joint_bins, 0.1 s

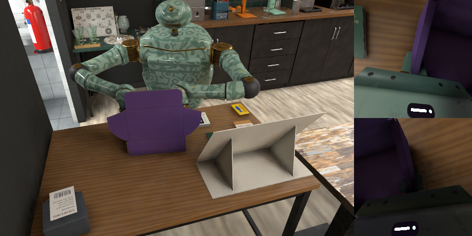R joints 98 40 -94 112 91 -88 86, 549 -139 22, 31 9 -95, 27 -96 0, 9. L joints 99 28 -97 120 98 -110 145, 479 91 20, 30 8 -95, 27 -96 0, 9. Torso joints 191. Base. Camera 1403 230 739, -82 -15 -55, -17 99 -1

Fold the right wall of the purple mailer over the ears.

129 128 128 127 131 128 127 15 128 128 128 128 128 128 128 16 128 128 128 128
